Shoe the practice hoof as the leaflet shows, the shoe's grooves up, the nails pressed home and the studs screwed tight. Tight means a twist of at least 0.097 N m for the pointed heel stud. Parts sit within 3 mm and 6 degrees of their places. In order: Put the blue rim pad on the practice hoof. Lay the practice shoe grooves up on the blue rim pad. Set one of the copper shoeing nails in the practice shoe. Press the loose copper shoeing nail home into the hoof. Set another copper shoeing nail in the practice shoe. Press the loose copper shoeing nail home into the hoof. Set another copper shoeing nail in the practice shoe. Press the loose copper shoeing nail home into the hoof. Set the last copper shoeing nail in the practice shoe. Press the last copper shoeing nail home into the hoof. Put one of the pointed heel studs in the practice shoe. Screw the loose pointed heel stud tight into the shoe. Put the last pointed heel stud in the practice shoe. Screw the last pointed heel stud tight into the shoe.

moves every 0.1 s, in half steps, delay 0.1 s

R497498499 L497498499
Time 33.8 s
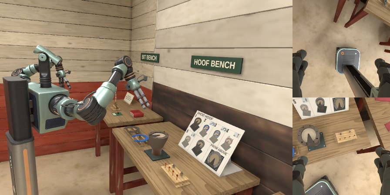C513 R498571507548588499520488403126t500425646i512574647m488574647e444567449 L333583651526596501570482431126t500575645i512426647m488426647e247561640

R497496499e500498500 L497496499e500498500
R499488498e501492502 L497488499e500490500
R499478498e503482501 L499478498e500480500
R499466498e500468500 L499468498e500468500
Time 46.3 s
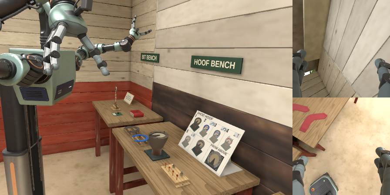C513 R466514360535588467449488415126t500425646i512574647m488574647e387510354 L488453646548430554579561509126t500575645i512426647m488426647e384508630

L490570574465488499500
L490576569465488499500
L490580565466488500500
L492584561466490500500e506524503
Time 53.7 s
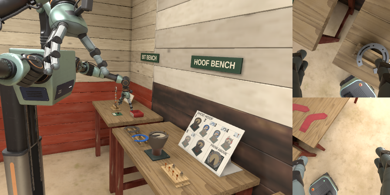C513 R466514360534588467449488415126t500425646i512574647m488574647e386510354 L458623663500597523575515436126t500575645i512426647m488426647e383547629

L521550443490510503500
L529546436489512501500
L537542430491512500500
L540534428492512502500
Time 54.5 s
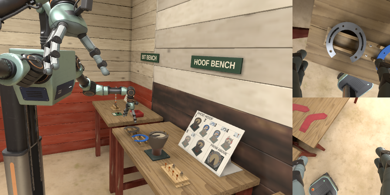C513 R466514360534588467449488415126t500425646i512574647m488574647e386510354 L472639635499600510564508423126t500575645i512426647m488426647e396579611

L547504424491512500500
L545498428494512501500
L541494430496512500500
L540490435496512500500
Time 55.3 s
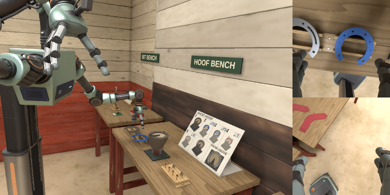C513 R466514360535588467449488415126t500425646i512574647m488574647e386510354 L490638607500600502550502414126t500575645i512426647m488426647e413588592

L514490472497506499500
L511492478
L507494487498502501500
hold
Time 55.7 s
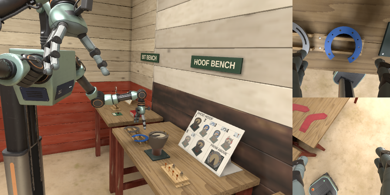C513 R466514360535588467449488415126t500425646i512574647m488574647e386510354 L493637602500600501547500412126t500575645i512426647m488426647e415589589

hold
hold
hold
L498536501506506490500
L497572499509510484500
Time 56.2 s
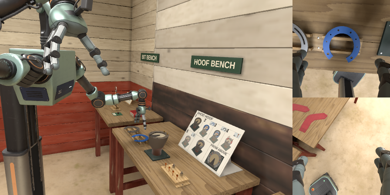C513 R466514360535588467449488415126t500425646i512574647m488574647e386510354 L494639602502600501546500411126t500575645i512426647m488426647e415590588

L497588499503504494500
L501574502495494507500
L501542502493492508500
L500514500
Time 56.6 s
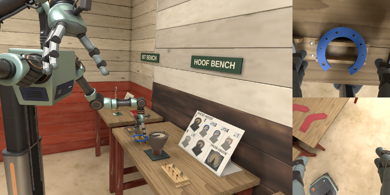C513 R465514360535588467449488415126t500425646i512574647m488574647e386510354 L494654601501600500546500411126t500575645i512426647m488426647e416591585

L498500501
L496498502500500500500
hold
hold
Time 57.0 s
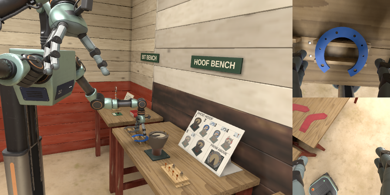C513 R465514360535588467449488415126t500425646i512574647m488574647e386510354 L494654602501600500547500412126t500575645i512426647m488426647e415591585

L500514500
L502528499
L502534499
L500532500500500500500
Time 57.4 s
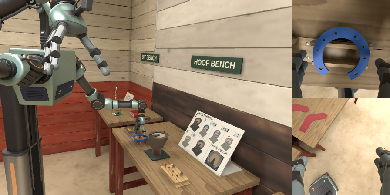C513 R466514360534588467449488415126t500425646i512574647m488574647e386510354 L494659601501600500547500412126t500575645i512426647m488426647e417591583

L496526502
L496518500
L498508501
hold
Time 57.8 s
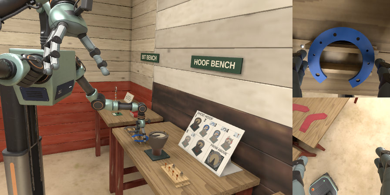C513 R466514360535588467449488415126t500425646i512574647m488574647e386510354 L494663601500600500547500412126t500575645i512426647m488426647e418591582

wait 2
Lt500495500i500505500m500505500
hold
Lt500495500i500505500m500505500
Lt500499501i500500501m500501501
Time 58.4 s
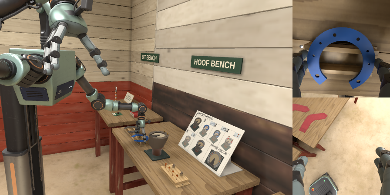C513 R466514360535588467449488415126t500425646i512574647m488574647e386510354 L494663601501600500547500412126t500573645i512430647m488428646e418591582

Lt500493503i500505502m500506502
Lt500485505i500511503m500512504
Lt500481504i500515503m500516504
Lt500481504i500513503
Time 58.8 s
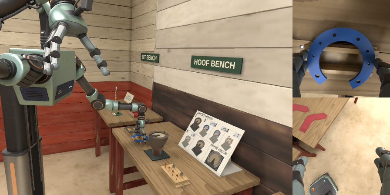C513 R466514360535588467449488415126t500425646i512574647m488574647e386510354 L494663601501600500547500412125t500572646i512431647m488429647e418591582

L498492501
L498476501i500513503
L499452498
L502426495
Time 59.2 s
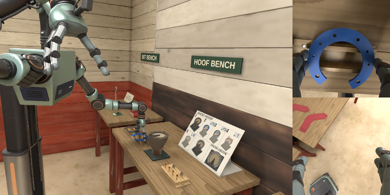C513 R466514360534588467449488415126t500425646i512574647m488574647e386510354 L494660601501600500547500412123t500571646i512432647m488430647e417591583

L504412491
L508408489
L508428489
L503464494
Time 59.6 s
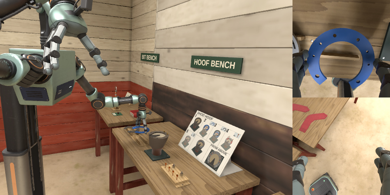C513 R465514360535588467449488415126t500425646i512574647m488574647e386510354 L496643599501600500547500412123t500571646i512432647m488430647e417590585

hold
hold
hold
hold
L510468485500498500500
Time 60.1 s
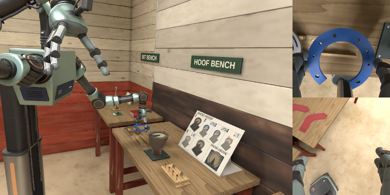C513 R466514360534588467449488415126t500425646i512574647m488574647e386510354 L496640599501600500547500412123t500571646i512432647m488430647e418590585

L523438467
L536424446500496500500
L546432434500494500500
L554452420500494500500
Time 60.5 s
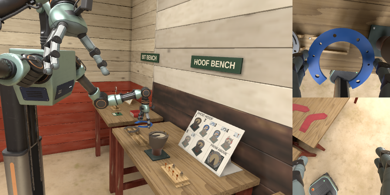C513 R465514360535588467449488415126t500425646i512574647m488574647e386510354 L502629591501600500549500413123t500571646i512432647m488430647e423589582

L559472413500494500500
L560490410500494500500
L561498412499494498500
L559502413499496498500
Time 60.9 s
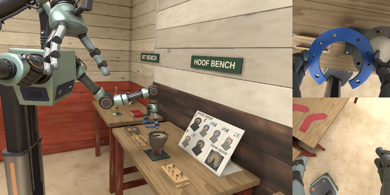C513 R466514360534588467449488415126t500425646i512574647m488574647e386510354 L514625573500600500553500415123t500571646i512432647m488430647e436585567

L558504418
L544508435
L527510458
L513508482
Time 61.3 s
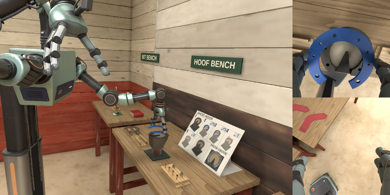C513 R466514359534588467449488415126t500425646i512574647m488574647e386510354 L526627557500600500554500416123t500571646i512432647m488430647e446576554

L503502496499498498500
hold
hold
hold
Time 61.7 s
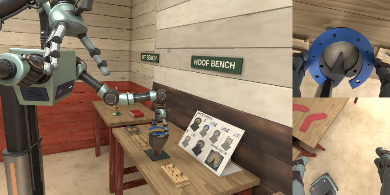C513 R466514360535588467449488415126t500425646i512574647m488574647e386510354 L527627556501600500554499416123t500571646i512432647m488430647e446575554

hold
L499504503
L500508504
L500512504
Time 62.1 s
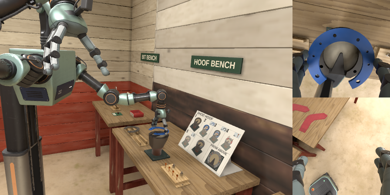C513 R466514359535588467449488415126t500425646i512574647m488574647e386510354 L527628556501600500554499416123t500571646i512432647m488430647e446575554

L499512503t500482504m500516504
L498514501
L498514501
L498514501
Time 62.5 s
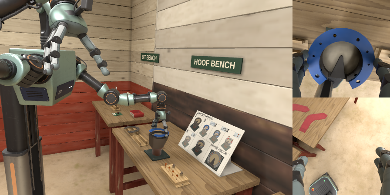C513 R466514360534588467449488415126t500425646i512574647m488574647e386510354 L527631556501600500554499416123t500571646i512432647m488430647e447575554

L496512502
L496512502
L499510503
hold
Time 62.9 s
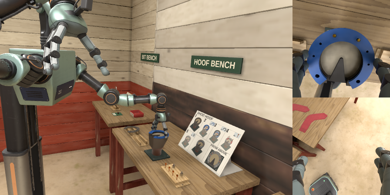C513 R466514360535588467449488415126t500425646i512574647m488574647e386510354 L527634556501600500554499416123t500571646i512432647m488430647e447575554

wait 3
Lt500491502i500506501m500508502
Lt500501500i500500501m500501500
Lt500502500i500499500m500499500
Lt500503500i500498500m500498500
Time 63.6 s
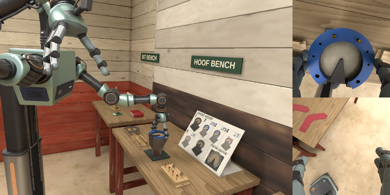C513 R466514360535588467449488415126t500425646i512574647m488574647e386510354 L527634556501600500554499416126t500572646i512430647m488428646e447574554

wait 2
Li500499500
Li500498500
L496484502
L496462502m500499500
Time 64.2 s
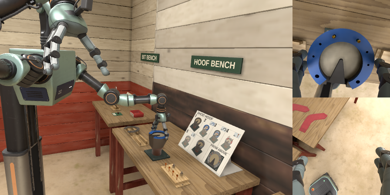C513 R466514360534588467449488415126t500425646i512574647m488574647e386510354 L527634556501600500554499416126t500575646i512427647m488427646e447575554

L486448519
L466450551
L450464580498502501500
L443482595
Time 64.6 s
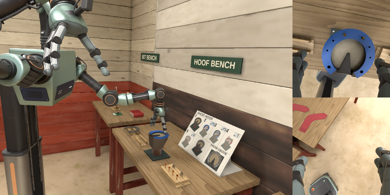C513 R466514359534588467449489415126t500425646i512574647m488574647e386510354 L523625562501600500554499416126t500575646i512426647m488426646e445577556

L442496598
L442502598501502502500
L440504599
L441508596
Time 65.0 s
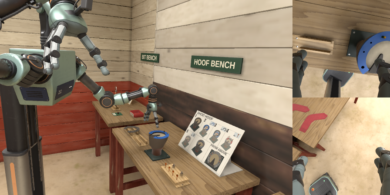C513 R465514360535588467449488415126t500425646i512574647m488574647e386510354 L512624582501600500553499415126t500575646i512426647m488425646e436584570

L441516596500502500500
L444524593
L442532594500502500500
L444538593
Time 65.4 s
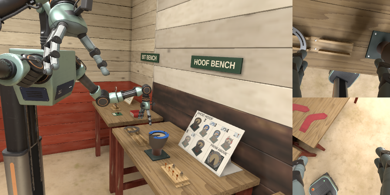C513 R466514360535588467449488415126t500425646i512574647m488574647e386510354 L500628601501600500552499415126t500575646i512426647m488426646e424586586

L444540590500502500500
L444540590
L444540590501502502500
L445538587
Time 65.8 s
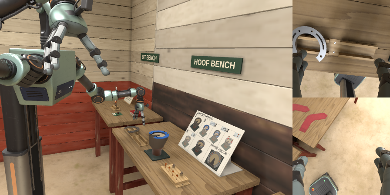C513 R466514360535588467449488415126t500425646i512574647m488574647e386510354 L489636620500600500551500414126t500575646i512426647m488426646e413583599

L445542587
L447546586
L454552573500502500500
L467556552
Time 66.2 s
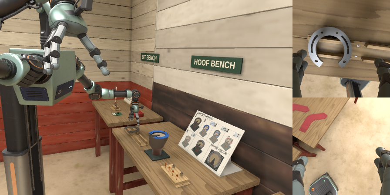C513 R465514360535588467449488415126t500425646i512574647m488574647e386510354 L478646637500600500550500414126t500575646i512426647m488426646e405580607

L482546526
L493522508502500499500
hold
hold
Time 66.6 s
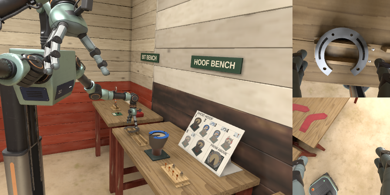C513 R466514360534588467449488415126t500425646i512574647m488574647e386510354 L475653643500600500550500413126t500575646i512426647m488426646e406579607

hold
L500512500
L502528499
L502536499
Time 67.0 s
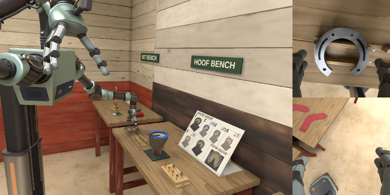C513 R465514360535588467449488415126t500425646i512574647m488574647e386510354 L475655643500600500550500413126t500575646i512426647m488426646e406580607

L502532499
L500526500
L498516501
L497508499
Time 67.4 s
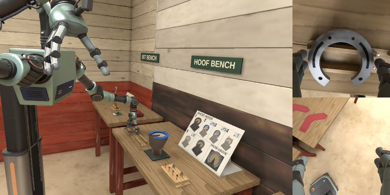C513 R466514360534588467449488415126t500425646i512574647m488574647e386510354 L476662643500600500550500413126t500575646i512426647m488426646e410581604

hold
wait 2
Lt500495500i500505500m500506501
hold
Lm500505500
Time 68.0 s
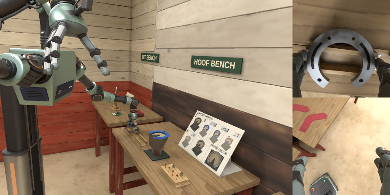C513 R466514360535588467449488415126t500425646i512574647m488574647e386510354 L476662642500600500550500413126t500572646i512430647m488428647e410581603

Lt500496502i500502501m500504502
Lt500484505i500511504m500512504
Lt500472505i500520504m500521505
L497488499t500469505i500523505m500525505
L497470499t500469504i500523504
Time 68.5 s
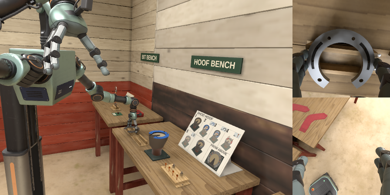C513 R465514360535588467449488415126t500425646i512574647m488574647e386510354 L476662642500600500550500413122t500570647i512432648m488430647e410581603

L505442493m500525505
L514416476
L523402458
L528408443
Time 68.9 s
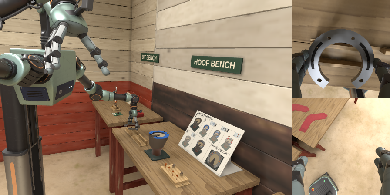C513 R466514360534588467449488415126t500425646i512574647m488574647e386510354 L478650640500600500550500413121t500569647i512432648m488430647e405580607

L526432452
L513468474
hold
hold
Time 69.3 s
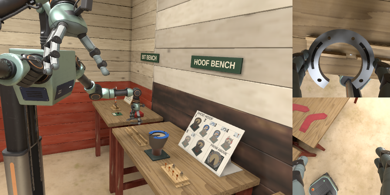C513 R466514360534588467449488415126t500425646i512574647m488574647e386510354 L482640632500600500550501413121t500569647i512432648m488430647e406580607

L498496501
L507488484
L524474457
L540462432500502500500
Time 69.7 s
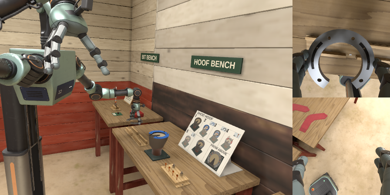C513 R465514360535588467449488415126t500425646i512574647m488574647e386510354 L482639631500600500550500413121t500569647i512432648m488430647e407580606

L546456418500504500500
L549454411
L548454412501504497500
L549458414499504498500
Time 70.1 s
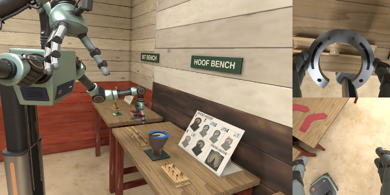C513 R466514360534588467449488415126t500425646i512574647m488574647e386510354 L493631613500600500548500412121t500569647i512432648m488430647e417584595

L551462410500506500500
L553472409500506500500
L552480408
L552490408499504498500
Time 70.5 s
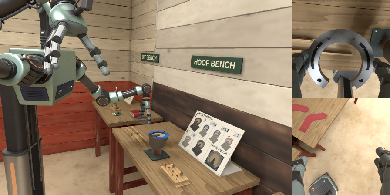C513 R466514360535588467449488415126t500425646i512574647m488574647e386510354 L503625597500600500545500411121t500569647i512432648m488430647e426585585

L553494405499506498500
L552498408
L554498407502504499500
L554498407
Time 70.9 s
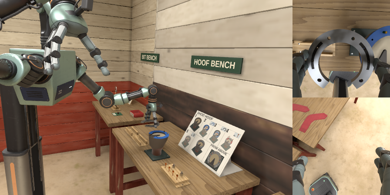C513 R466514360534588467449488415126t500425646i512574647m488574647e386510354 L516625576501600500542500409121t500569647i512432648m488430647e439582565

L551498410499502498500
L544502426499502498500
L531508444
L515508469
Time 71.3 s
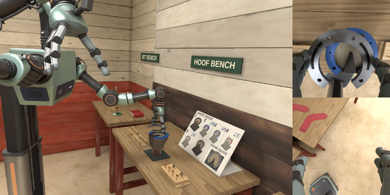C513 R466514359534588467449488415126t500425646i512574647m488574647e386510354 L525625560501600500541500409121t500569647i512432648m488430647e446576556

hold
L498496501
hold
hold
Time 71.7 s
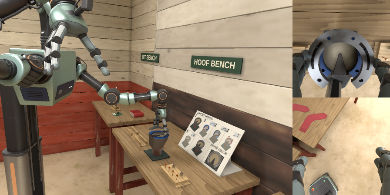C513 R466514360534588467449488415126t500425646i512574647m488574647e386510354 L528627556501600500540500409121t500569647i512432648m488430647e447574553

hold
L498502501
L497508504
L497512504
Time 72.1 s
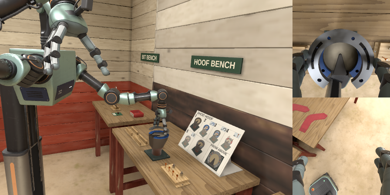C513 R466514360534588467449488415126t500425646i512574647m488574647e386510354 L528627556501600500540500408121t500569647i512432648m488430647e447574553

L496512502
L496512502
L496510502
L496510502
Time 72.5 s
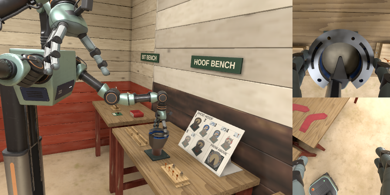C513 R466514360534588467449488415126t500425646i512574647m488574647e386510354 L528631556501600500540500408121t500569647i512432648m488430647e447574553

L498508501
L498504501
hold
hold
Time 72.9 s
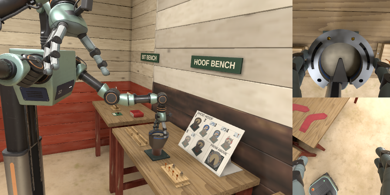C513 R466514360534588467449488415126t500425646i512574647m488574647e386510354 L528633556501600500540500409121t500569647i512432648m488430647e447574553

Rt500504500i500496500m500496500 L496498502t500478504i500517503m500520504
Rt500512500i500488500m500488500 L496498502500502500500t500493502i500506502m500507502
Lt500501500i500499500m500499500
Rt500510499i500490499m500490499 L498494501500500500500t500502500i500498500m500498500
Rt500507500i500489500m500489500 L498472501500498500500
